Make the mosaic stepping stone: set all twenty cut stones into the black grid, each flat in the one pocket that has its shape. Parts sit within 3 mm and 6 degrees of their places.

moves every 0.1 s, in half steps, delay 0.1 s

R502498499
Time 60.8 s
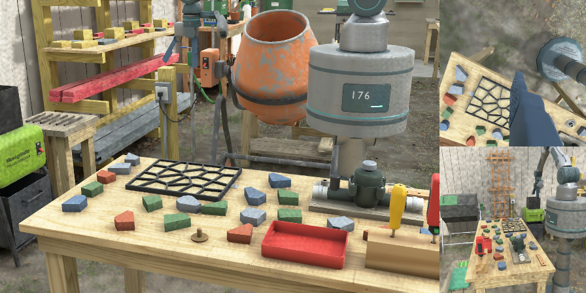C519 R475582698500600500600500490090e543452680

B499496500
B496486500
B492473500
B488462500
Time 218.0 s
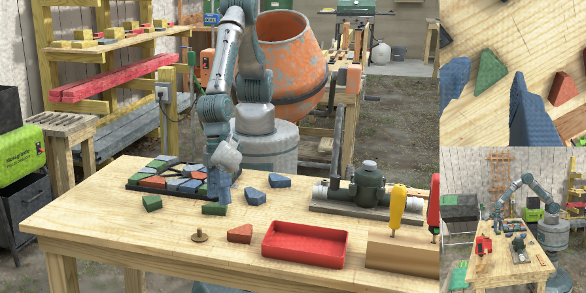C519 R502651554509598481544479413058e515526637

R501510502
R501504504
R499502504
R499498504
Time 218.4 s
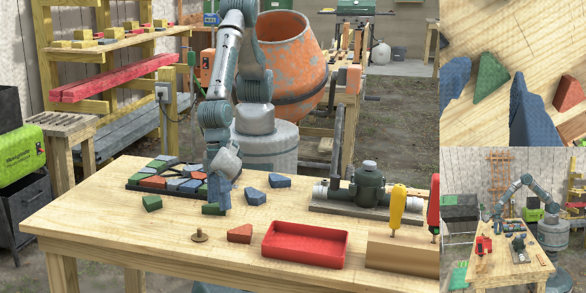C519 R502654554509598481543479412058e515527635

hold
R501498502500500500478
hold
hold
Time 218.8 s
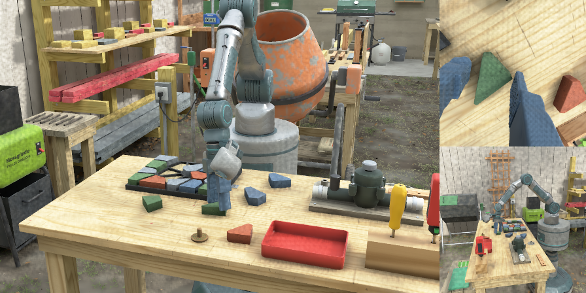C519 R502654554509598481543479412058e515527635

hold
hold
hold
R501478502
R499460504
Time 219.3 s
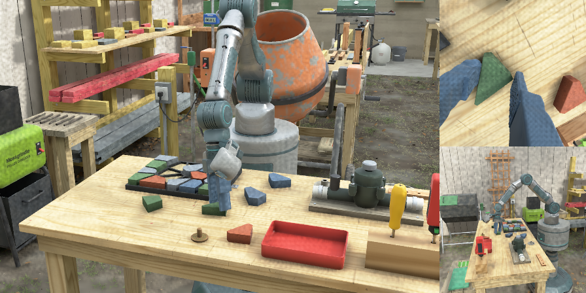C519 R502654554509598481543479412045e515527635

R494446517500496500500
R483444535500494500500
R467452566500488500500
R451464591500484500500
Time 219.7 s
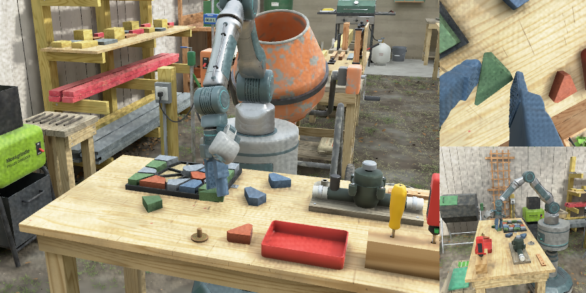C519 R499644559510598481546478414045e515521642

R444480604500482500500
R443490607502482500500
R445498608502480500500
R445500608502480500500
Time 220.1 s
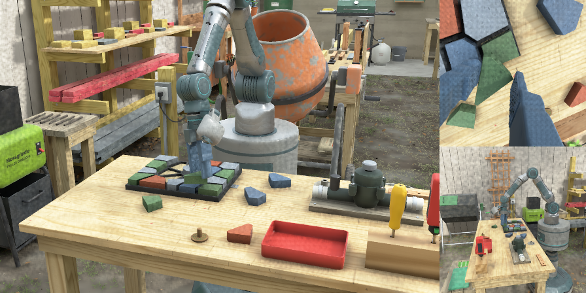C519 R488640581513597482557478421045e511513655

R446504604502482500500
R452508595502484500500
R465510568502488500500
R480514540
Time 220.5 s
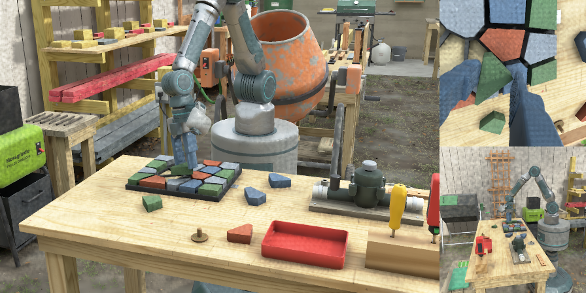C519 R478641600515597483566477428045e506510665

R491520518503496503500
R500524508501498502500
R501520502
R502514500
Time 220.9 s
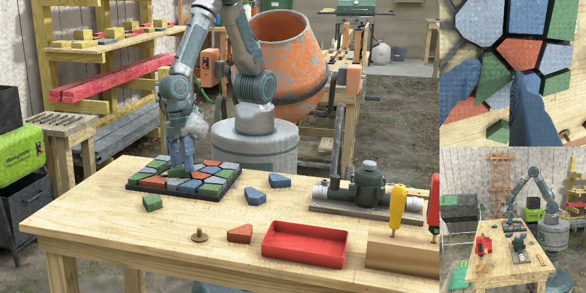C519 R475646605515598485568479430045e503511665

R501506502
hold
hold
hold
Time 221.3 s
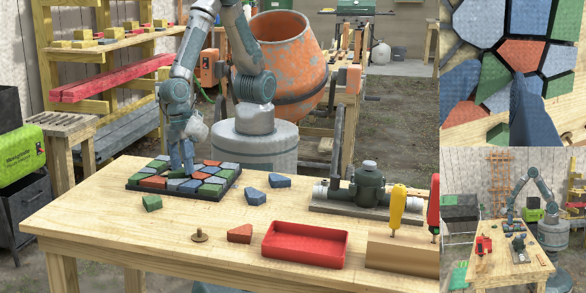C519 R475648605515598484568478430045e502512663

R502498500
hold
hold
R502498500
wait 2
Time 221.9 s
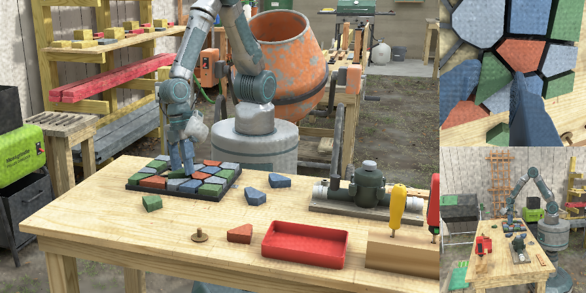C519 R475648605515598484568478430045e502512663

R504496501
hold
hold
R501500502
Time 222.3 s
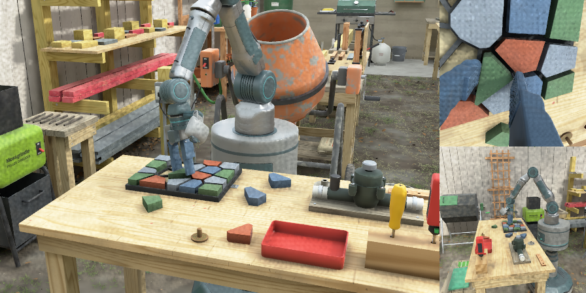C519 R475649605515598484568478430045e502512663

R501502502
R501504502
R501504502
R501504502
